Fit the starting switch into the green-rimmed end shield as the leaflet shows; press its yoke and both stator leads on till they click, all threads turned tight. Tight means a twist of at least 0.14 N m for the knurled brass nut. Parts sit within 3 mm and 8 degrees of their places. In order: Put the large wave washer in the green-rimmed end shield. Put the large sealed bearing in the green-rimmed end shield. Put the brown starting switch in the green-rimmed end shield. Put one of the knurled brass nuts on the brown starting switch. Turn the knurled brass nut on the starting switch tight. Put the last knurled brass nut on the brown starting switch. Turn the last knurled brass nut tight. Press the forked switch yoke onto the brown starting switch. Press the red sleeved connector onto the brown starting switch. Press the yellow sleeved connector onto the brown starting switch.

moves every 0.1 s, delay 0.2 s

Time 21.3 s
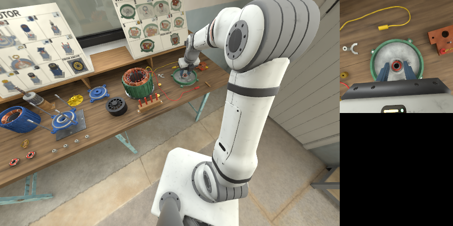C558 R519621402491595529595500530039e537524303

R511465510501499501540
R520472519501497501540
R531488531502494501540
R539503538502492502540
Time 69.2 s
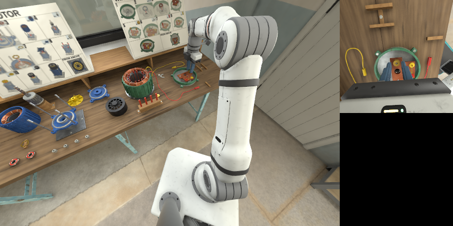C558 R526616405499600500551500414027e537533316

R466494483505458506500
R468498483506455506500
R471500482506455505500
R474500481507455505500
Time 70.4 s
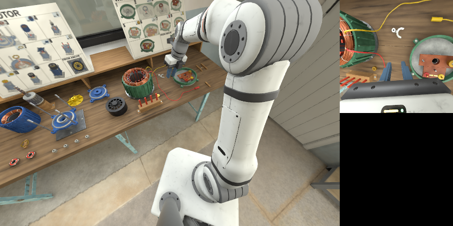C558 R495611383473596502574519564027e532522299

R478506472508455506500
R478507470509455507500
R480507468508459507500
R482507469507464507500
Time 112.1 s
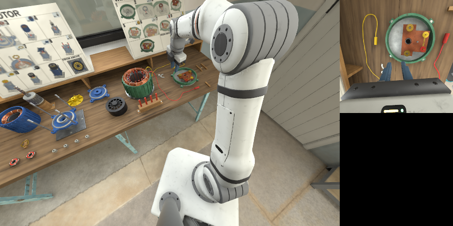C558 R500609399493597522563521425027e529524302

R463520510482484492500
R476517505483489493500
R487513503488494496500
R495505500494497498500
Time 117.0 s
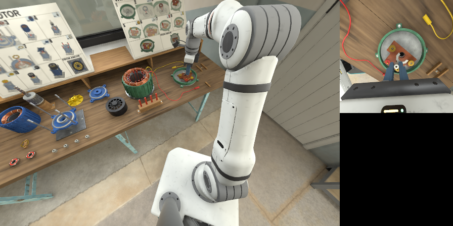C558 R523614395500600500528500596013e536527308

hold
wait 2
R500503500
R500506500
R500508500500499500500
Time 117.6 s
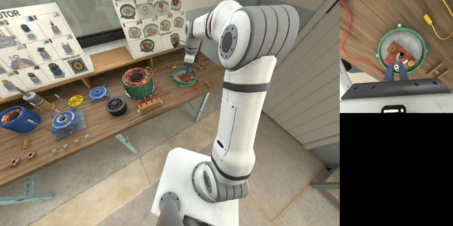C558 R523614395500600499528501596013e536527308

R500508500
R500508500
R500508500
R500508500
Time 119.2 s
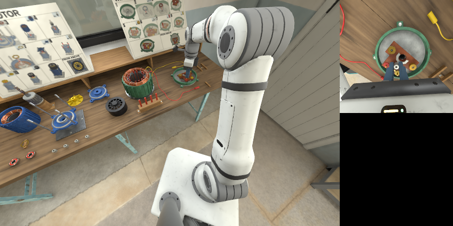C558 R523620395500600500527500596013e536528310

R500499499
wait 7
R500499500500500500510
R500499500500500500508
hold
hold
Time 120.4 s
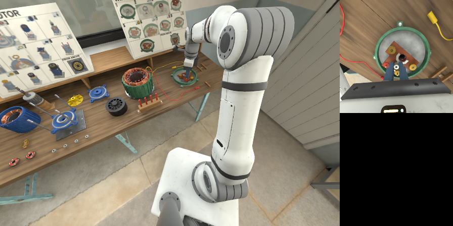C558 R523620395500600500527500596016e536528310

R500499499
R501493499
R502485498500499497505
R506478494500495492500
R510476488499489485500
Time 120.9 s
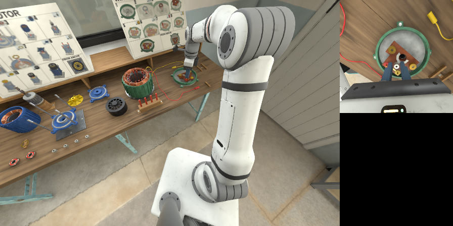C558 R523619395500600500527500596021e536528309

R515479480499483476500
R519487476500478469500
R520497474501474466500
R520506476502472467500
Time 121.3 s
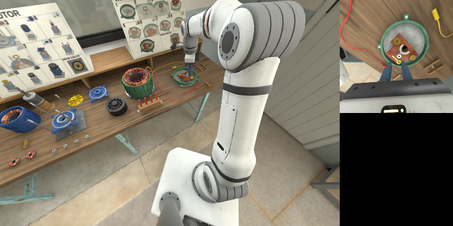C558 R527610390519598500513497599026e533524304

R517514479502473471500
R514517483502476477500
R510515489502483484500
R506511493501490490500
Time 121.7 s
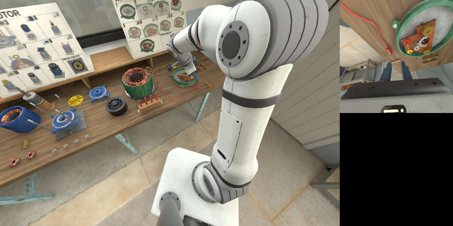C558 R535612381556581518475496597026e530520294

hold
R500502498500499499500
R500500500
hold
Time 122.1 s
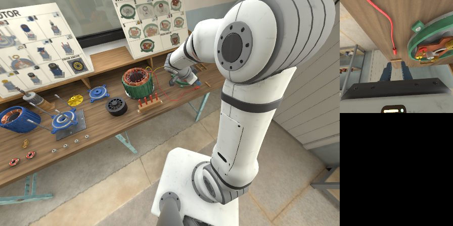C558 R538617377564571529459500591026e528519292

R500499500500500500500
hold
R500500500
hold
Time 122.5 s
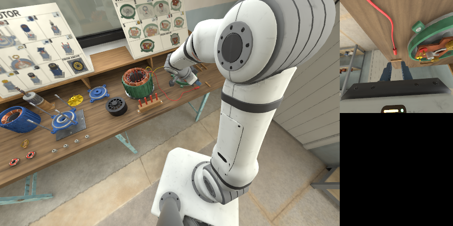C558 R538616377564571529458500591026e528519292

hold
hold
R500506500
R500514499500499500500
R500521499
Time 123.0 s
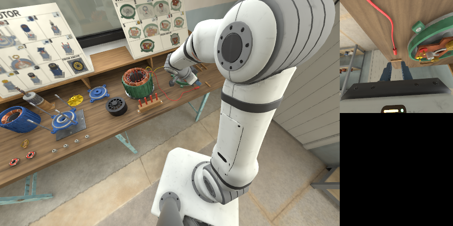C558 R538617377564571529458500591026e528519292

R501523499
R500518500
R500511500
R500505499
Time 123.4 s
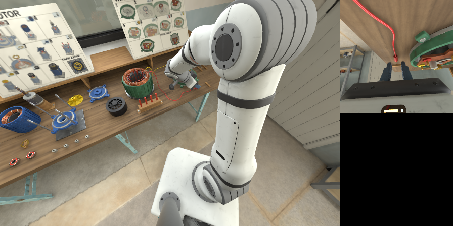C558 R538624377564571530458500591026e527521296

hold
R500500500
R500499500500500500474
hold
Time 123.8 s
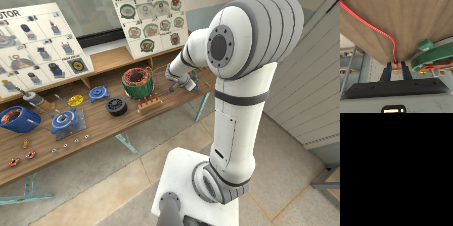C558 R538627377564571530458500591026e526522297

hold
hold
hold
hold
hold
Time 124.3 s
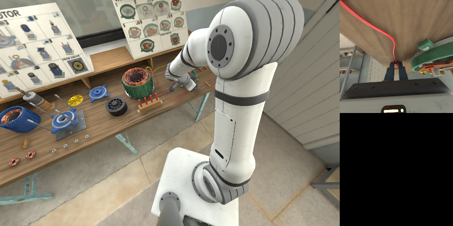C558 R538627377564571530458500591011e526522297

hold
R500496500
R499491500500502502500
R498484501499506509500
R498480502498510516500
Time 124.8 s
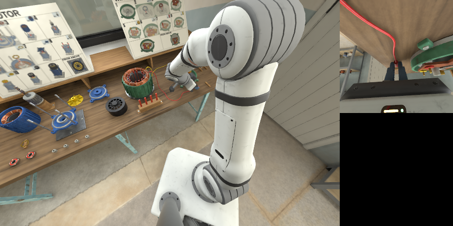C558 R538626377564571530458500591010e526522297

R497478503498514525500
R496479503499518532500
R494481504500520537500
R493484504502520539500
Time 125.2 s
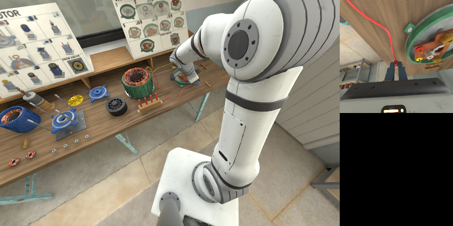C558 R537618378548586519473493596010e531519293

R491487505505520540500
R489490506507521540500
R487493508508522538500
R486495509509524536500
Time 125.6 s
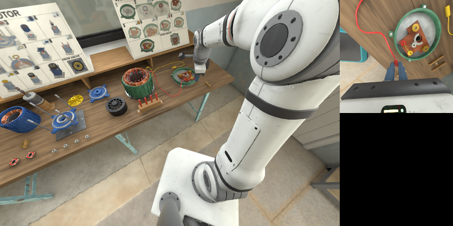C558 R534612380502599516508484598010e539517287

R484498509510526534500
R483501509510529532500
R482504510508530527500
R484505510506529522500
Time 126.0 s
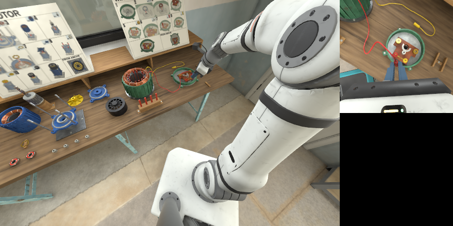C558 R528610384463587534548486587010e545515283

R487505507504523516500
R492505504502516510500
R496503502501508505500
hold
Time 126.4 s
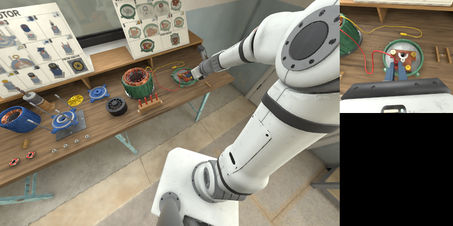C558 R523612387458572555578498563010e545515281

R499500500
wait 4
R500502499
R501505499
R501507499
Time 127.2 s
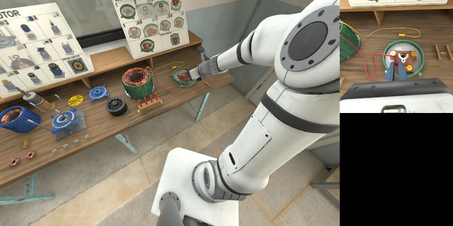C558 R522612387458571557580500559010e544515281

R501507499
R500507499
R500508500
R500510500
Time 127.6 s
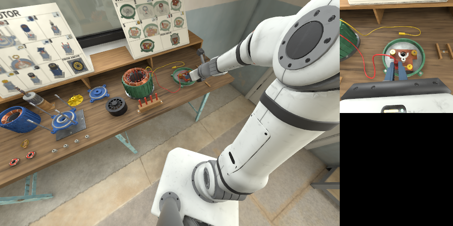C558 R522615387458571557580500560010e544515282

R500510500
R500511500
R500512500
R500509500
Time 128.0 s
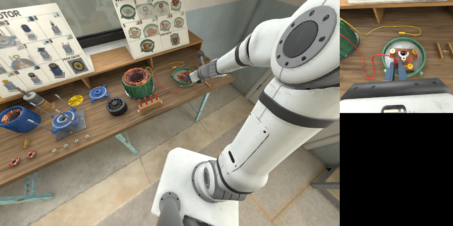C558 R522616387458570558580499560010e544515284

hold
R500506500
R500503500
R500500500
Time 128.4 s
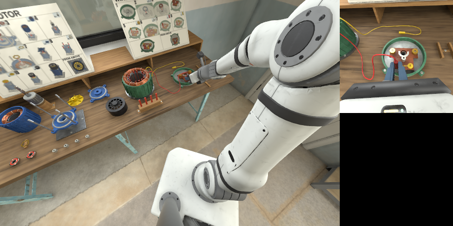C558 R522617387457569558580500560010e544515284

R500497500
hold
hold
hold
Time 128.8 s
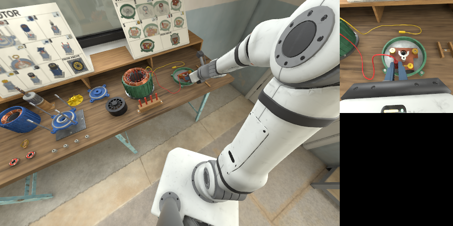C558 R522617387458571557580500559010e544515283

R500500500500500500500
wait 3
R500500500500500500510
R500500500500500500508
hold
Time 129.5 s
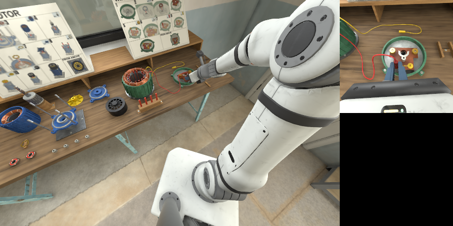C558 R522617387458571556580500560010e544515284

hold
R501498498
R502494496
R504488495500501502500
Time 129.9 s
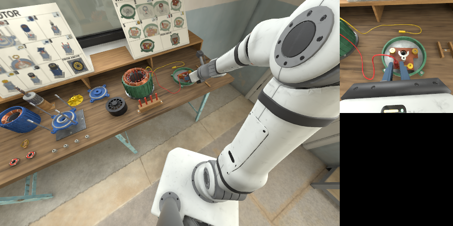C558 R522617387458571556580500560018e544515284

R504482496498502505500
R503480502494504511508
R497482511489507519500
R492487521483510525500
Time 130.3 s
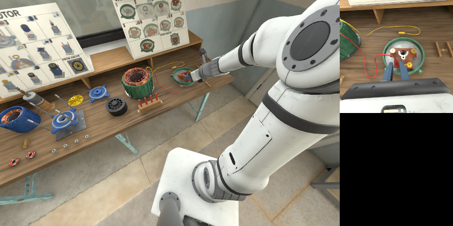C558 R523613386457570556581503558018e545514280

R487493527477512529500
R486498529472513530500
R486501528468513528500
R487502527465512524500
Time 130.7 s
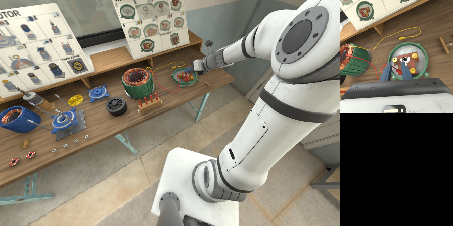C558 R520607393442566548581540543026e547517288

R487501526462512520500
R487502525460512516500
R487502524459513511500
R487504524458514507500
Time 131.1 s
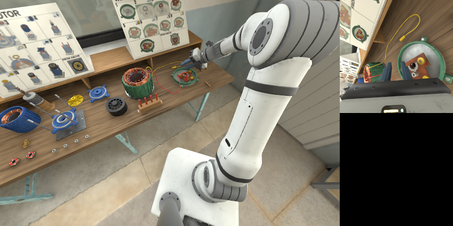C558 R515607404427562528565576501026e549526307

R487506524457514503500
R487509524458515499500
R487511524459516494500
R487513524461517491500
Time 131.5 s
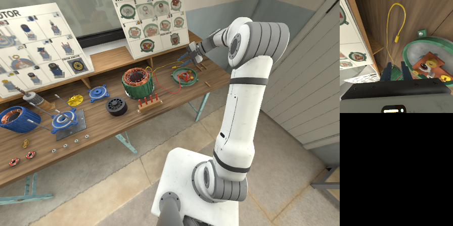C558 R509609413423564505552567447026e549539324

R488515523464516490500
R490514520471514491500
R492510514480511492500
R495505508488507495500
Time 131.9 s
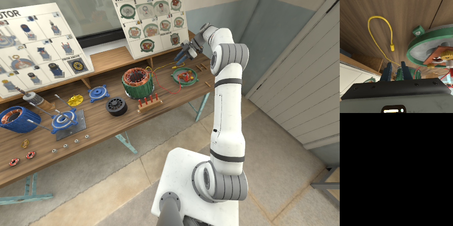C558 R504614423430569484541521411026e545560341

R497502504
hold
hold
hold
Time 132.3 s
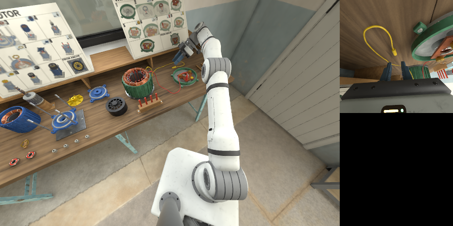C558 R502617427433571477532499405026e543574348

hold
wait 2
R500506500
R500513501
R500520502
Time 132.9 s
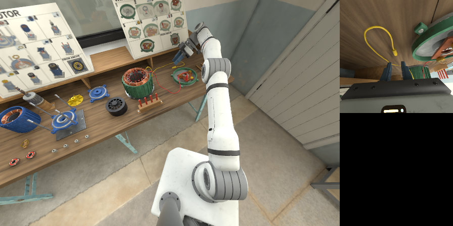C558 R502617427433571477532500405026e543574348

R500522502
R500517500500499500500
R500511500
hold
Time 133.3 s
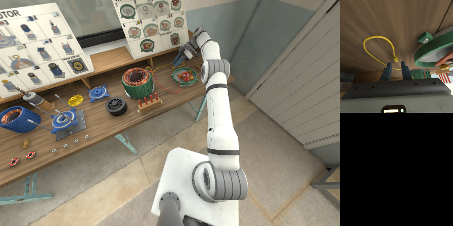C558 R502623428433571477532500405026e543576349

hold
R500500500500500499474
hold
hold
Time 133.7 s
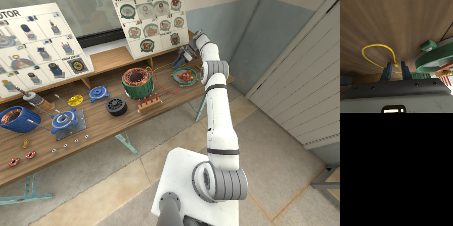C558 R502626428433571476533500406026e543578349

hold
hold
hold
hold
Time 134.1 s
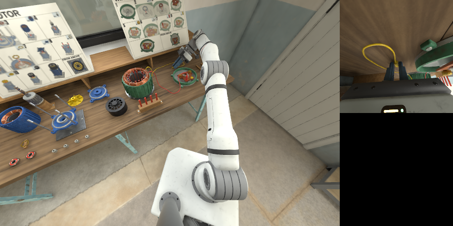C558 R502626428434571476533500406010e542578349

hold
R501495499502499501500
R503488498505498502500
R508479497512495505500
R513474494520491507500
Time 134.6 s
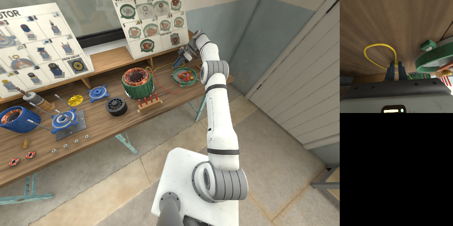C558 R502626428434571477534500406010e543577349

R518473492530487508500
R521475489537485508500
R523480486541484506500
R522485484542484502500
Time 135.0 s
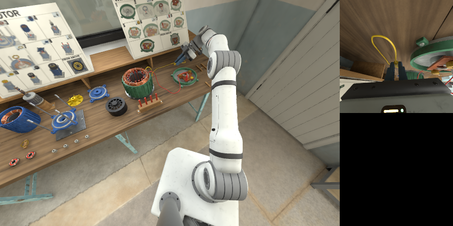C558 R507617426429569487543528414010e546562342

R521489482543485498500
R520493480543485494500
R520496478542485489500
R518498478540486485500
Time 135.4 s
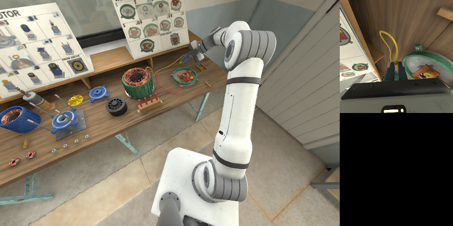C558 R516611420426566512555570454010e551541326

R518499477538486481500
R517500475537486477500
R516501472534486472500
R513503470530487470500
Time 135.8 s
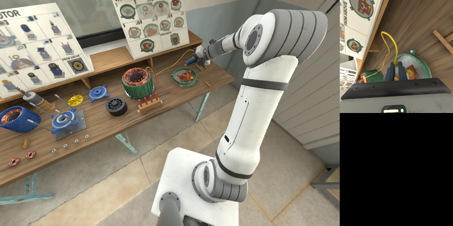C558 R523610411433566536572569507010e551528310

R510504469524487470500
R508505471519488472500
R505504477513491478500
R503504484508495485500
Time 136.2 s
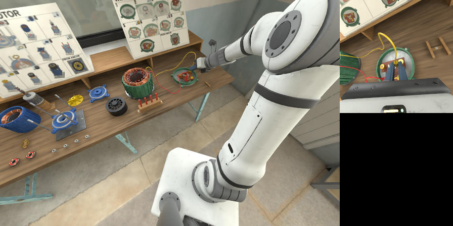C558 R529611399452569554586527543010e548518292

R502502492504497493500
R500501498501499497500
hold
hold
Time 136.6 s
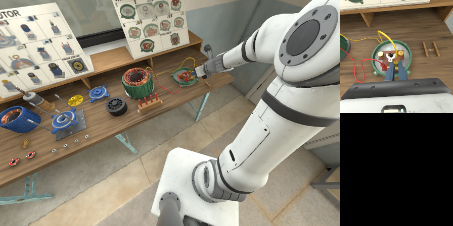C558 R531612392463571560585500553010e546515284

hold
hold
hold
R501503500
R501506500
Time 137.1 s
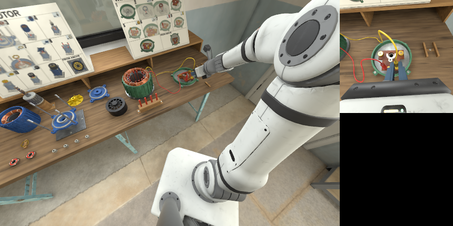C558 R531613392463571560585499553010e546515284

R500509500
R500508500
R500509500
R500510500
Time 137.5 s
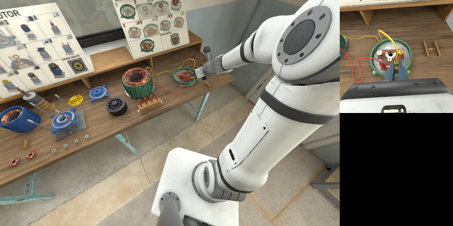C558 R531615392463571560585500553010e546516285

R500512500
R500513500499500500500
hold
hold
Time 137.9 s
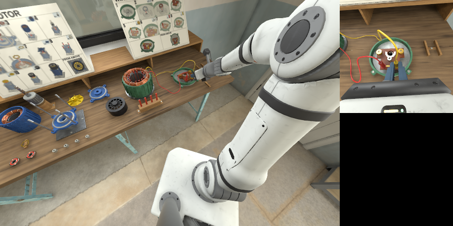C558 R531617393463570561585500553010e546516287

R500506500
R500503500
R500499500
R500497499
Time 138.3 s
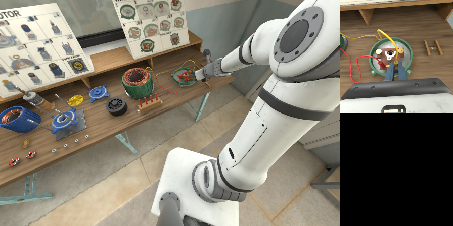C558 R531617393462570561585500553010e547516287

R500496499
hold
hold
R500499499500500500500
